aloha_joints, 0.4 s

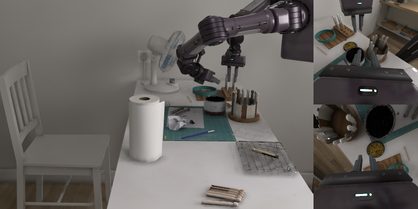R joints 103 22 -119 106 -63 5 68, 430 -72 156, 1 1 -100, 97 24 1, 21. L joints 81 57 -108 96 -35 47 34, 431 105 187, -23 -85 -48, -96 26 0, 26. Torso joints 759. Base. Camera -503 1811 687, 57 -76 -31, -80 -60 0
[1.406, 0.999, -1.877, 1.679, -0.607, 0.828, 0.599, 0.24, 1.797, 0.389, -2.076, 1.846, -1.107, 0.082, 1.182, 0.19, 0.759, 0.000, 0.000, 0.000]

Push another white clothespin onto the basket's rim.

[1.408, 1.001, -1.877, 1.680, -0.609, 0.829, 0.600, 0.24, 1.791, 0.583, -2.100, 1.729, -1.134, 0.112, 1.259, 0.19, 0.759, 0.000, 0.000, 0.000]
